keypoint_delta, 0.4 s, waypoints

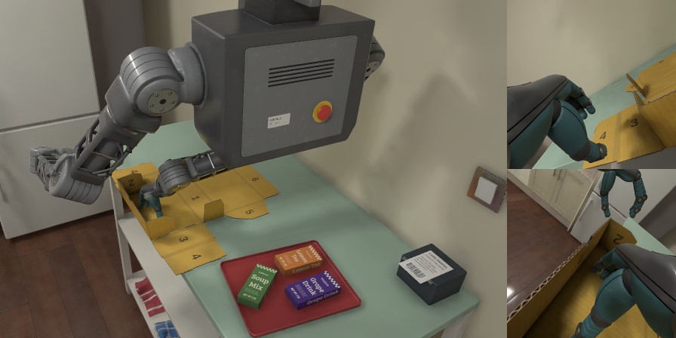R -270 851 1069, -4 100 1, -66 -4 75, 96, tips 13 -12 123, 21 104 125, 1 101 124, -13 104 122. L -428 788 1230, 40 81 42, -57 58 -59, 50, tips 15 -15 124, 21 -79 125, 4 -79 125, -13 -80 122. Base. Camera 865, 2 53 85, 100 -5 0

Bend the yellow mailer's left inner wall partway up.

R505519499505498497503502495t504505502i500500500m505505503r500500500 L489521549482501511457501530t500500500i500500500m500500500r500500500
